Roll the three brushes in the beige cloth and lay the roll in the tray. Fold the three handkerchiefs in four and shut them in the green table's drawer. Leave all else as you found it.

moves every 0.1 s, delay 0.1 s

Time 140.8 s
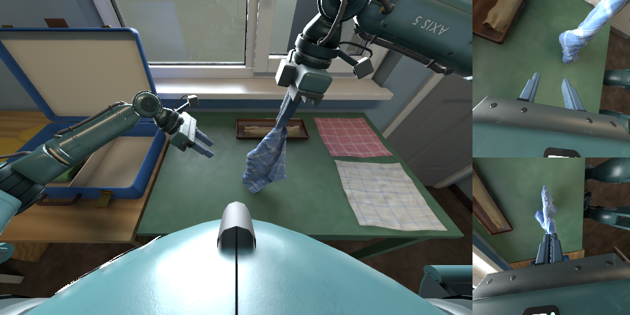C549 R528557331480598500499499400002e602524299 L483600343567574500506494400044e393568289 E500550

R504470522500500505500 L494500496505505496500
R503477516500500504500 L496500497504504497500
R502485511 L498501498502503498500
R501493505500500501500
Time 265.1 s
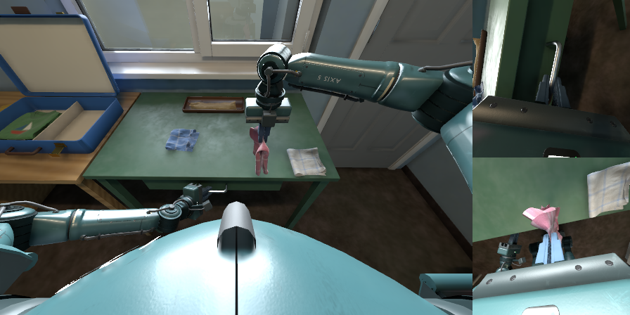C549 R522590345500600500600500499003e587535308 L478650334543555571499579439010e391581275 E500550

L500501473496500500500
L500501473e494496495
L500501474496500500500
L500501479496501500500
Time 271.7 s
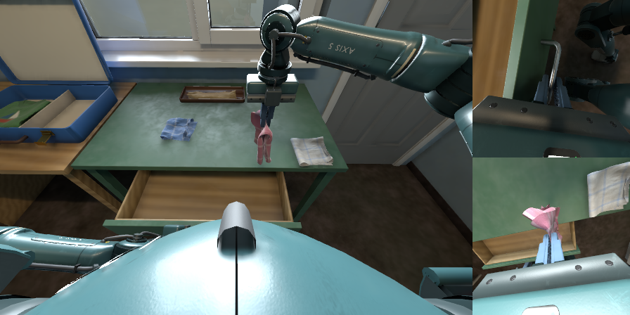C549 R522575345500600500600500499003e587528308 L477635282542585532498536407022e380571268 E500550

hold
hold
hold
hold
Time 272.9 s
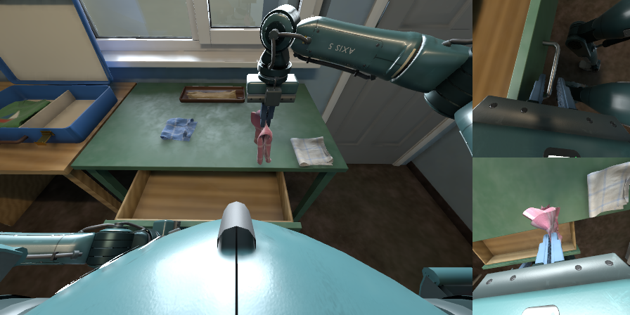C549 R522575345500600500600500499003e587528308 L473630281558580517499522402024e372557261 E500550

L489486498493502490500
L488485499493501490500
L487484499493500491500
L485484500492500493500
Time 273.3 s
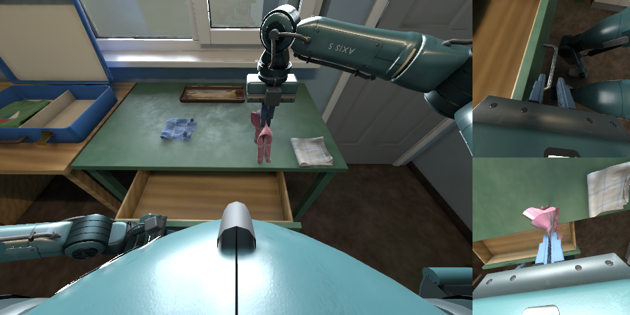C549 R522575345500600500600500499003e587528308 L467624280568573508499512401024e368547254 E500550

L484484501491500496500
L483483502491499498500
L482483504490499499500
L482484506490498500500
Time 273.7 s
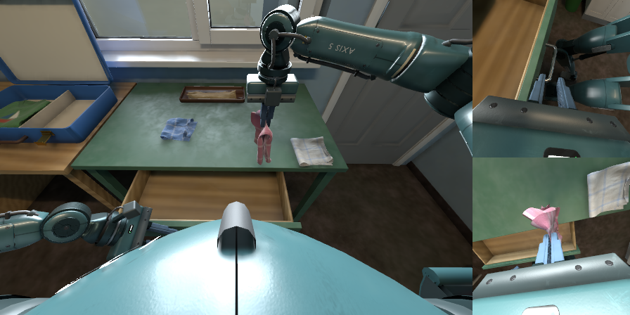C549 R522575345500600500600500499003e587528308 L460617281570571499500499400024e366541245 E500550

L483486509490498501500
L483488509490498502500
L486490508492498502500
L490493506495499502500
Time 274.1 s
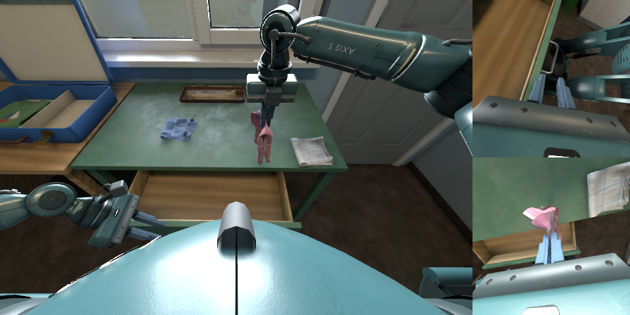C549 R522575345500600500600500499003e587528308 L453612285568573492503485401024e366540242 E500550

L495497503497499501500
L498499501499500501500
hold
hold
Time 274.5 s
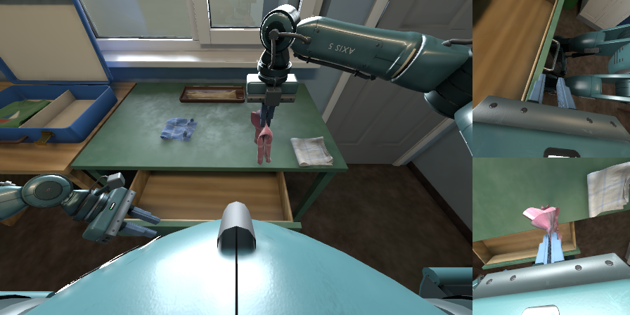C549 R522575345500600500600500499003e587528308 L451611286567574490504483401024e366539242 E500550

R501500499 L498498504499499502514
R502500497 L494496509497497504500
R503500495 L488492518494495507500
R503500492 L484488524492494510500
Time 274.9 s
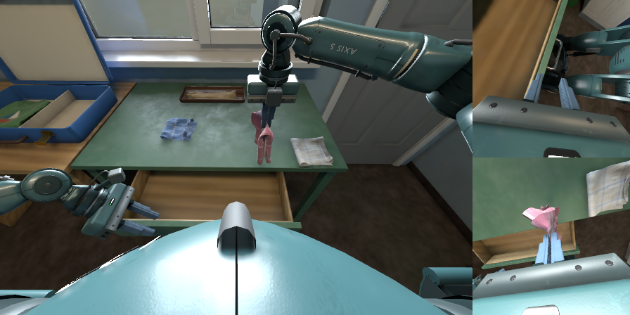C549 R523575344500600500600500499003e588528308 L448610290563577489509479403038e366539244 E500550

R504501491 L482486530492492511500
R505501490 L483487531492491512500
R506502490 L484488533492489512500
R506502490 L486489534492489512500e505495529
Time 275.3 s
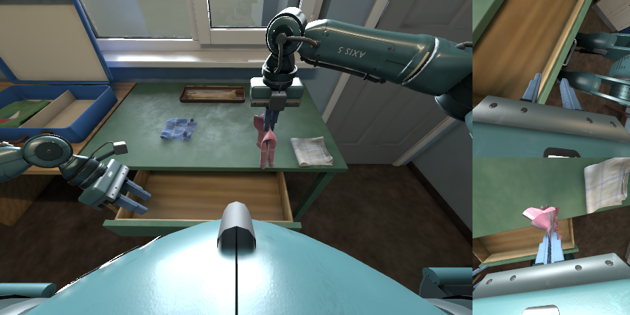C549 R525576340500600500600500499003e591528306 L441604303550586488526471408038e367539253 E500550

R506502489 L488491535493488511500e507494531
R506502489 L491492535494487511500e508494532
R506502489 L493493536495486510500e510495530
R506501489 L493493537496486510500e511495529
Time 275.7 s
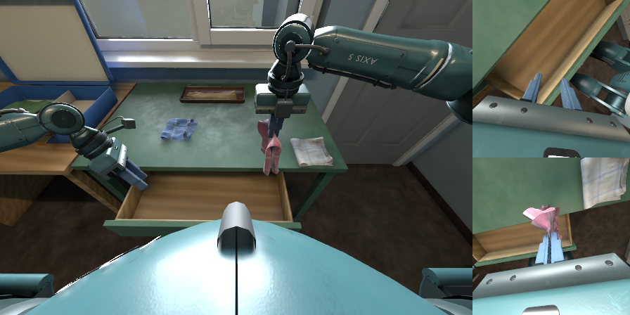C549 R527577336500600500600500499003e595529304 L437601318538592488547469417038e371537266 E500550

R506502488 L493494537497485510500e512495528
R506503488 L494494537499485509500e512495525
R506503489 L496495537499484508500e513492524
R506504488 L496496537499484508500
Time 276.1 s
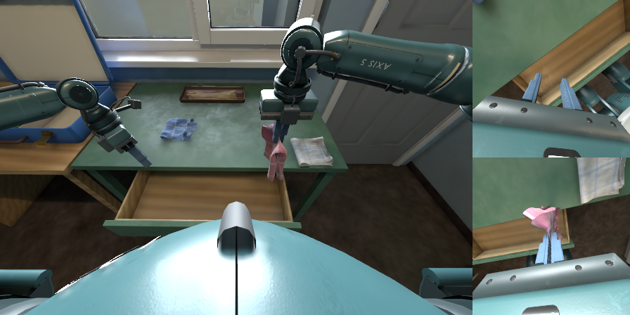C549 R530577331500600500600500499003e599529302 L435598334528596492568475431038e376534277 E500550

R506504488 L496497539499484507500
R506504489 L496498539499483506500
R505505489 L497500539499483506500
R505506488 L497502539499483506500
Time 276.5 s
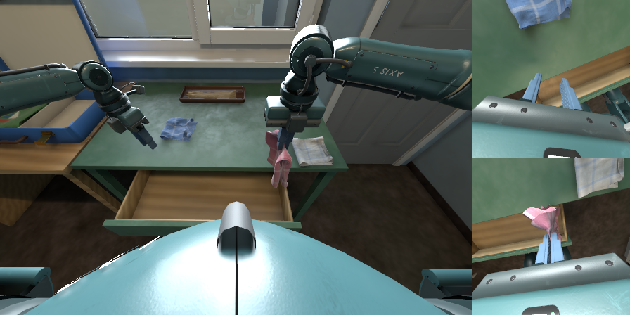C549 R532579326500600500600500499003e602530300 L434597350520598496585481451038e384533288 E500550

R505507488 L498504540499483506500
R505509489 L497506540499483505500
R505510489 L498508541499483504500e532501528
R504510489 L498510541499483504500
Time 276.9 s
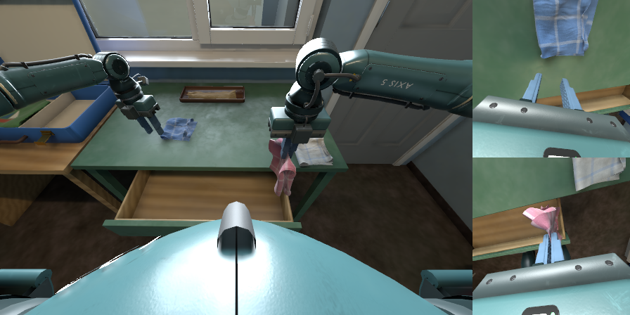C549 R534583321500600500600500499003e605532298 L434600367514599498595486474038e396534299 E500550

R504511489 L498511540500483504500
R504511490 L498512537500484503500
R503508492 L499509529500488502500
R502505495 L500506519500492502500
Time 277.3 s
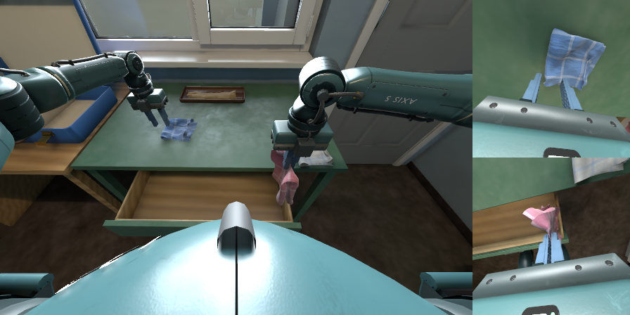C549 R536587317500600500600500499003e607534296 L434605382510600499599490496038e413538309 E500550

L499503509
hold
hold
L500500500
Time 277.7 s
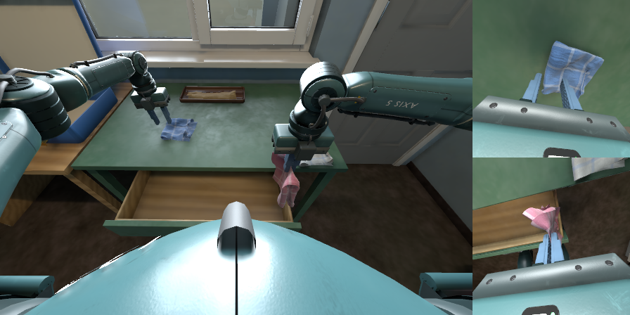C549 R536588316500600500600500499003e608535296 L434606384509600500600491499038e416539311 E500550

hold
hold
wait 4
R498504500
R496508500 L501501501
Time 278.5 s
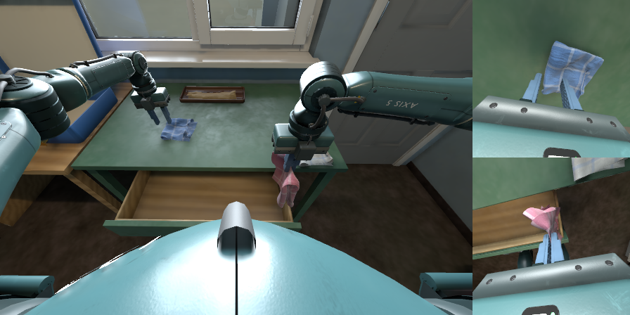C549 R536588316500600500600500499003e607535296 L434606384509600500600491499038e416539311 E500550

R494514500 L501503502500501500500
R492519500 L502504502
R493524500 L502505501500501500500
R494526499 L501505501
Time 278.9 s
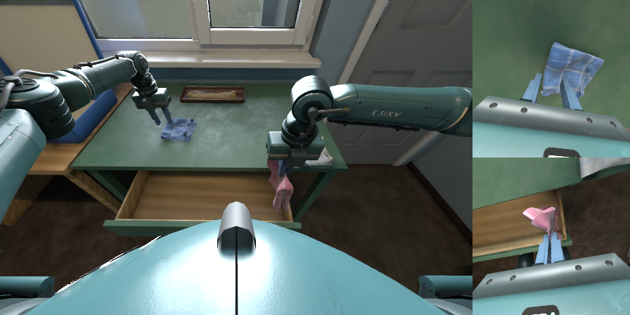C549 R533596316501600500600499499003e605539298 L434607385509600500600491498038e418540311 E500550

R497526499500500501500 L500504501
R499526500 L500504501
R500526500 L500504500
R498527500 L500505500
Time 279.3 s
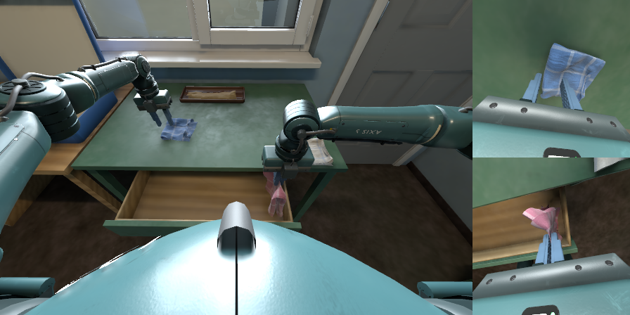C549 R532607316500600500600500499003e604545298 L434609385509600500600491497038e419541312 E500550

R496526500500500499500 L500506500
R493525500500500498500 L500506500
R488521500500500496500 L500506500
R484518500500500494500e471506516 L500505500
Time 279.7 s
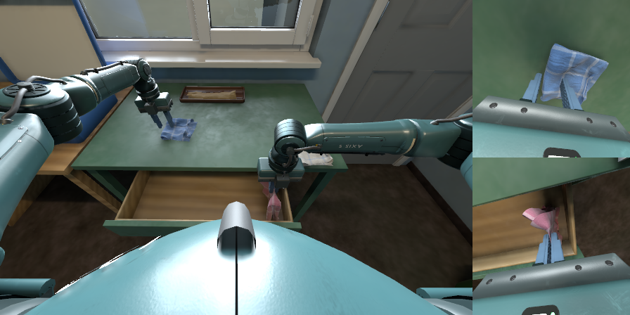C549 R529618316503600500600497499003e599550301 L434611385509600500600491498038e420543312 E500550

R482516500501500492500 L500504500
R481515500501499491500 L500503500
R481515499500499490500 L500503500
R481515500500500489500 L500504500
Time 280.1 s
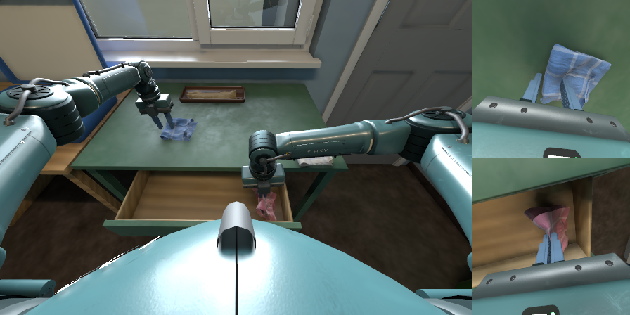C549 R521624316516599500599484499003e584552308 L434613385509600500600491497038e420544312 E500550

R482515500500500489500 L500504500
R482516500500500490500 L500503500
R483517500500500491500 L500503500
R483517500501500491500 L500503500
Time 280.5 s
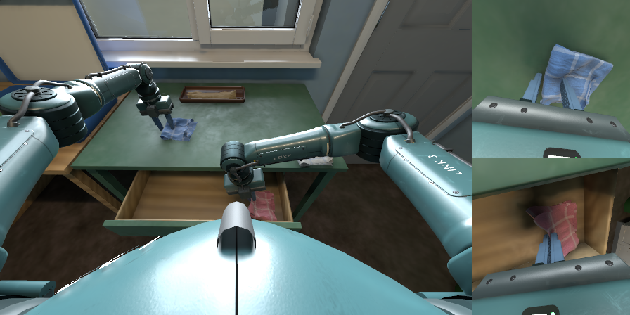C549 R514631317531595499595469499003e568556311 L434614385509600500600491497038e421544312 E500550

R483516500501500491500 L500503500
R483515500500500492500 L500502500
R487511500500500495500 L500502500
R492507500500500497500
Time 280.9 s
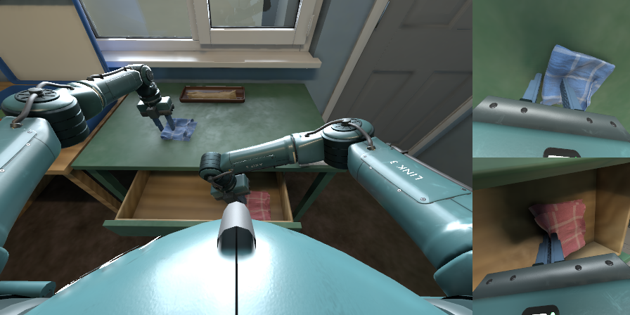C549 R507637317541591499591459499003e554561310 L434615385509600500600491497038e421545312 E500550

R496503500
hold
R500500500
hold
hold
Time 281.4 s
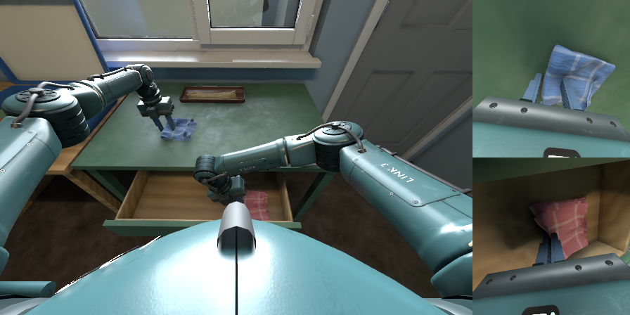C549 R506638317542591499591458499003e552561310 L434615385509600500600491498038e421545312 E500550

hold
R500500500500500500517 L500502500
L500503500
hold
hold
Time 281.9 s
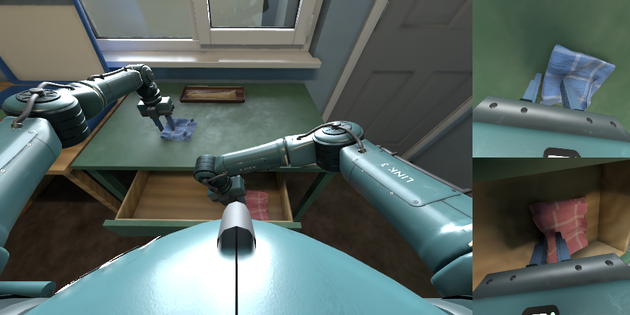C549 R506638317542591500591458499020e552561310 L434615385508600500600491498038e421545312 E500550

hold
R496500501 L501503500500500500495
R492499501 L502503500
R485497500 L506503500500501499495
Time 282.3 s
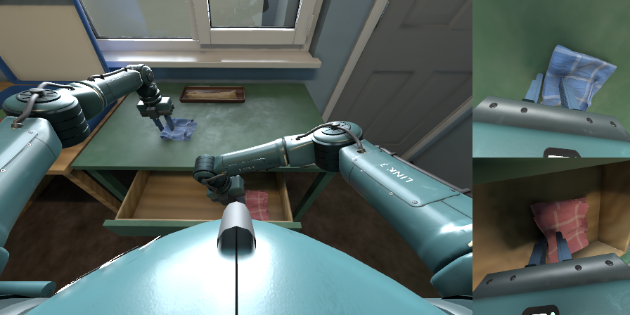C549 R504638317542591499591458499020e551561310 L434615385508600500600492498034e421545312 E500550

R481493500 L508503500
R481486500500500502500 L509502500500500498495
R485480500500500504500 L510502500
R491476500500500506500 L508502500500500499495
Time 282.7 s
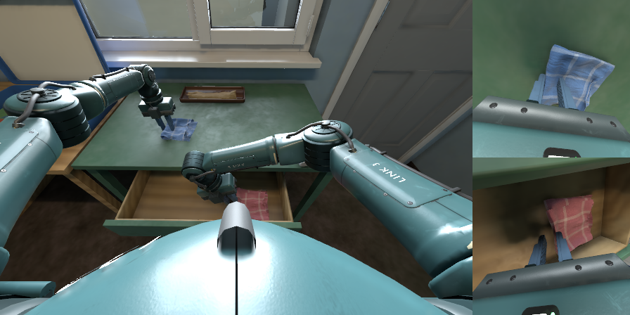C549 R497632317540592500592460499020e546559310 L436615385508600500600492498025e421545312 E500550

R495475500500500507500
R499474501500500507500 L504502501500500499495
R501474501500500507500
R504474501500500507500 L501502500500500499495
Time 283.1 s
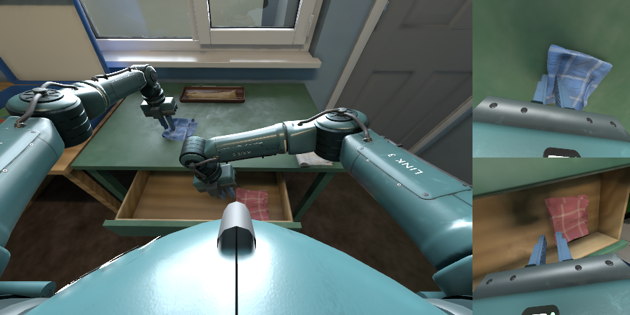C549 R496621317530595500595470499020e552553312 L437615385508600499600492498016e422545312 E500550

R505476501500500507500
R508477501500500507500 L500502500500500500497
R509480501499500507500
R508485501499500505500
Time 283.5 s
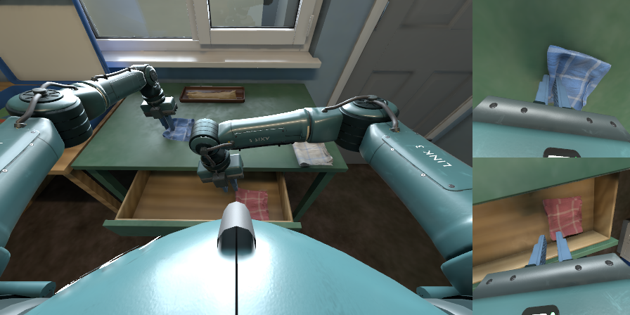C549 R499611317520598500598480499020e562549313 L437615385509600500600491498011e422545312 E500550

R506491501500500503500 L500502500500500500497
R503496501500500501500
hold
hold
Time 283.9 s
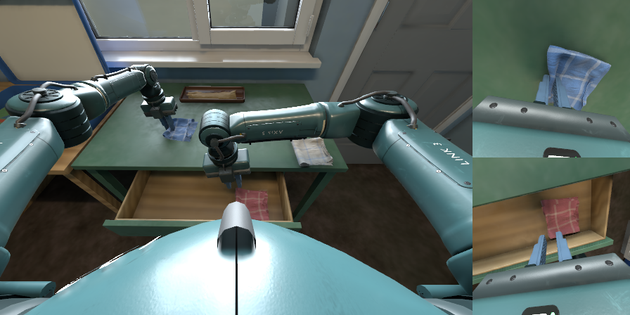C549 R501609318517599500599483499020e565548313 L438615385509600500600491498011e422545312 E500550

R499500500
R500500500500500500518 L500502500500501500495
R503497502500500501500 L500501500
R508493505500500502500 L500499500500500501500
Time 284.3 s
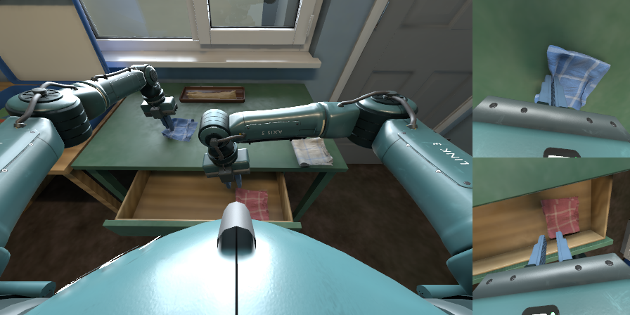C549 R501609318517599500599483499030e566547313 L438615385509600500600491497004e422545312 E500550

R516487509500500504500 L501495499
R524483513500500505500 L502490500500500501500
R530483516500500504500 L503486500500500502500
R531486518500500503500 L503485500e500487502
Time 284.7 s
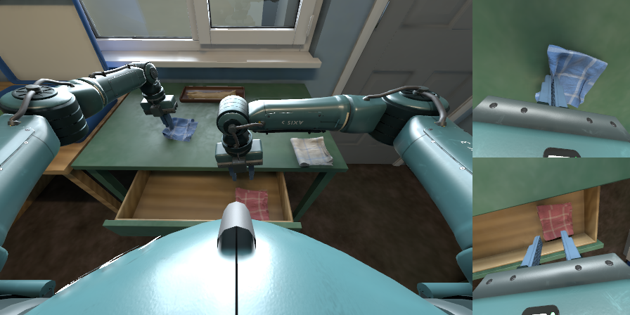C549 R510602322511599500599489499038e578544311 L439612385507600500600493497003e421543312 E500550

R532489521 L503484499500500502500
R533491522500500501500 L504482499
R533493523 L505482499500500501500
R533495523 L505480500500500502500
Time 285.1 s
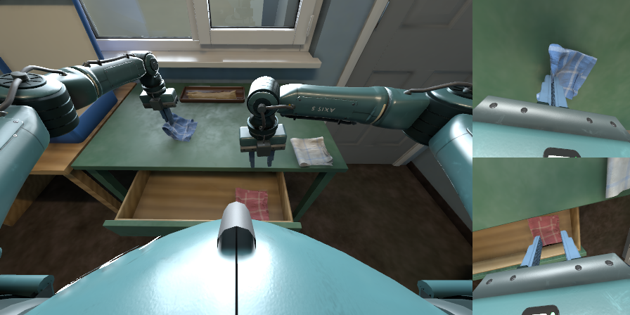C549 R524598331509600500600491499038e590542307 L440604385505600500600495497003e420538312 E500550

R533498523 L507480499
R533501523 L508479499500499502500
R534503524 L509478498499499502500
R533504523 L509477498499499502500
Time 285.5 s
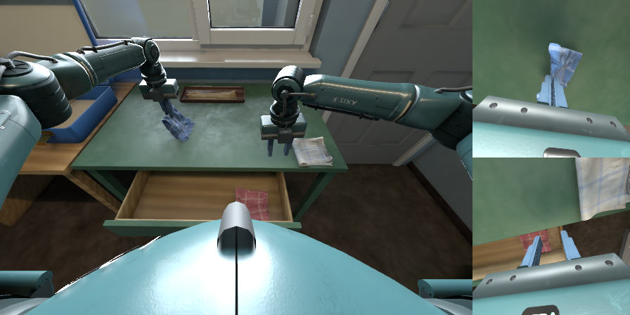C549 R538598341509600500600491499038e598541303 L443595384502600500600498498003e421533312 E500550

R533506523 L507476497500499501500
R532507523 L505474495
R530511522 L503472491
R527513520 L501472488e487481493
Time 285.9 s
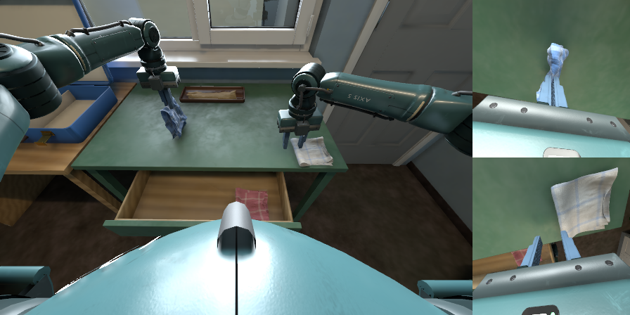C549 R552601350509600500600491499038e602542300 L445585382500600500600500499003e419527311 E500550

R520512515 L500478488
R513508509 L500485491
R506505504 L500493495499500500500
hold
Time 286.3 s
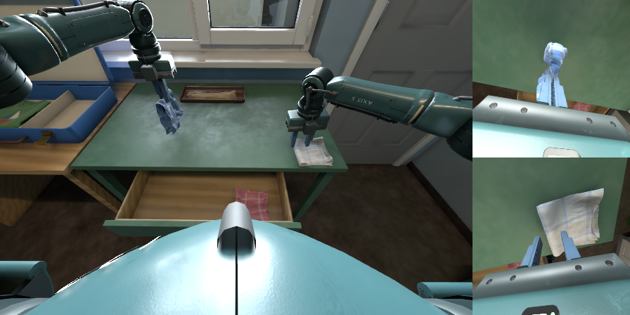C549 R558605354509600500600491499038e603544299 L445577379500600500600500499003e415522309 E500550

hold
hold
hold
hold
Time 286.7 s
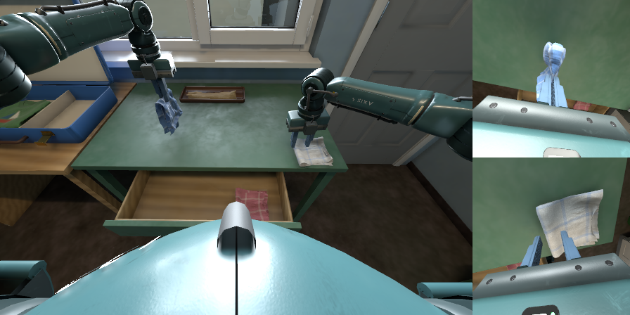C549 R558605354509600500600491499038e603544299 L445578378500600500600500499003e415522309 E500550

hold
hold
hold
hold
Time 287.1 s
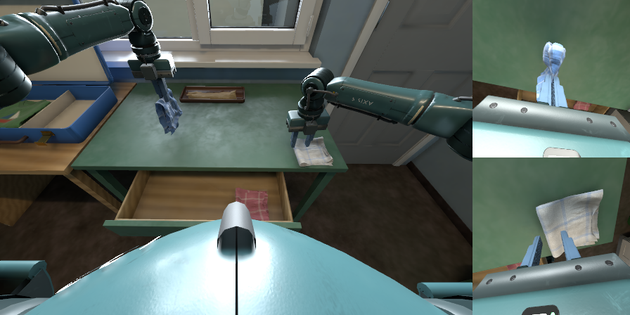C549 R558605354509600500600491499038e603544299 L445578378500600500600500499003e415522309 E500550

hold
hold
L502500496
R500501501 L504500490
R500502501500499500500 L506500480
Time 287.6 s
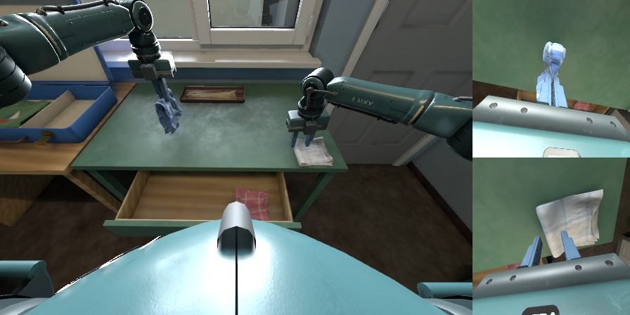C549 R558605354509600500600491499038e603544299 L446578377500600500600500499003e413522308 E500550

R501503500 L507500472
R501504500 L509500467
R502504500 L510500465e479492486
R501504501500499500500 L510501464
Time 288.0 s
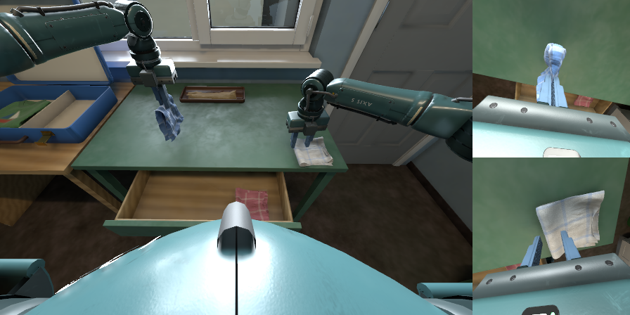C549 R559607355509600500600491500038e603544299 L449577365500600501600500498003e403520302 E500550

R501504500 L510500464
R500505500 L509501465
R500505500 L509501465499500500500
R500504500 L509502465
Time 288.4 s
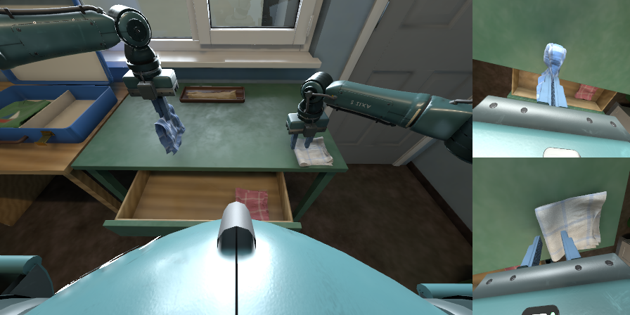C549 R559608355509600500600491501038e603545299 L452578350500600501600500499003e396518297 E500550

R500504500 L509503465e490496490
R500504500 L509504465
R500505500 L508505465
R500505500 L507507466
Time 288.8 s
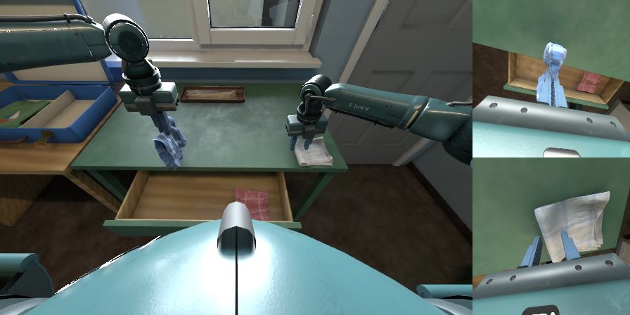C549 R559610355509600500600491501038e603546299 L456579335500600501600500498003e392517293 E500550

R500506500 L507510467499500500500
R500507500 L506514469
R500507500 L505518473
R500506500 L503516481e498501498
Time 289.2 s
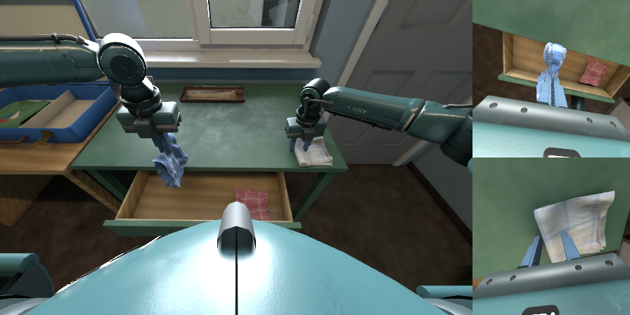C549 R559613355509600500600491501038e603547299 L458583322500600500600500498003e389519290 E500550

R500504500 L502511488e499500499
hold
L500502499
hold
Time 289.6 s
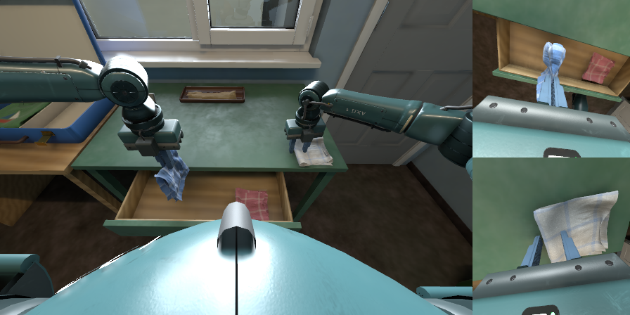C549 R559613355509600500600491501038e603547299 L459587317500600500600500498003e388520290 E500550

hold
hold
hold
hold
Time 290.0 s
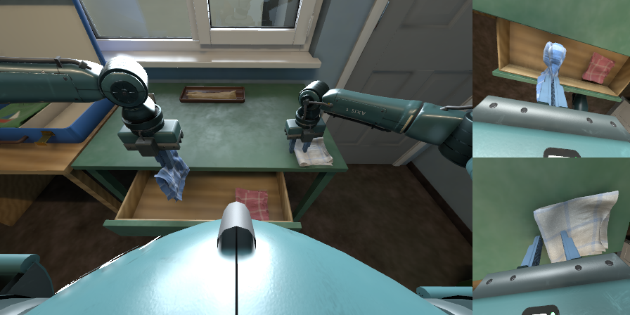C549 R559613355509600500600491501038e603547299 L459587317500600500600500498003e388520290 E500550

hold
hold
hold
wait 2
R502503500500500500493 L500504500500500500497
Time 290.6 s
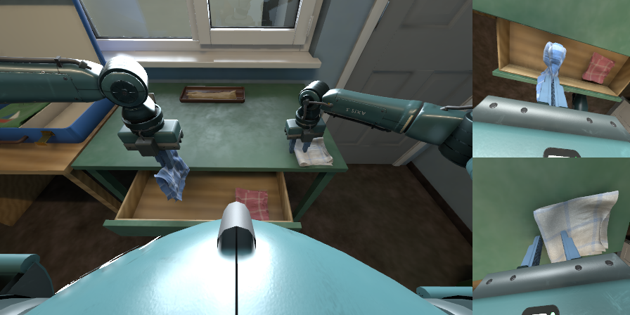C549 R559613355509600500600491501038e603547299 L459587317500600500600500498003e388520290 E500550

R504503500 L500509501
R507503500500500499493 L501516501
R509503500500500499493 L501522501500499501504
R509502500500501499493 L501527501
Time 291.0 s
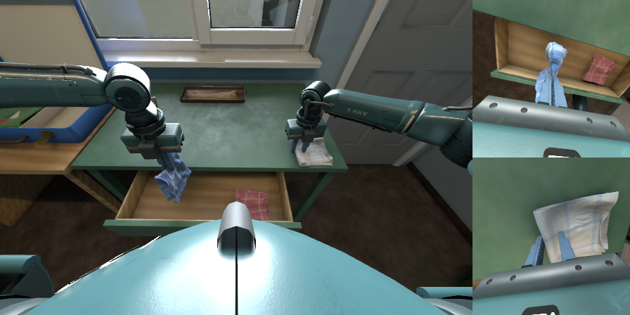C549 R560613355508600501600492501025e604547298 L459592318500600500600500499003e389522292 E500550

R508502500499501499493 L501528501
R505502500499500499493 L500528500
R502502499500500499493 L500528500
R501502499500500499494 L501528501
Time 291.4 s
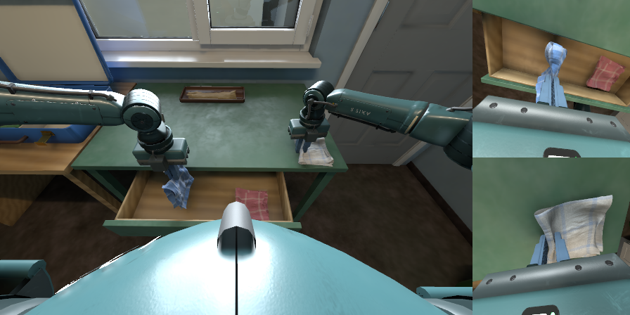C549 R562613355508600500600492501013e604547298 L459604318500600500600500499003e390528294 E500550

R501502500500500500495 L500528501e505509506
L497527500
L493526500
R501502499500500500496 L487524500500500499500
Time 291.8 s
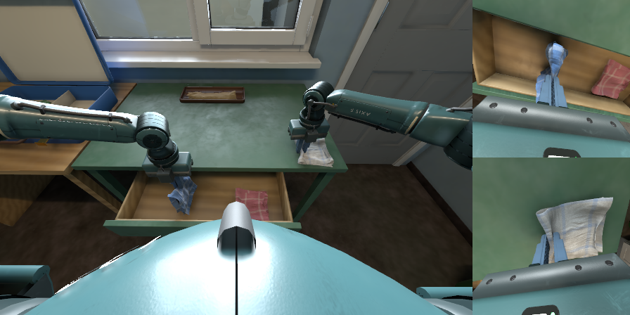C549 R562614355508600500600492501011e604547298 L459616318500600500600500499003e391533296 E500550

R501502499500500500504 L482520500500500498500
L479517500501500497500
L478517500501500497500
L479518500500500497500
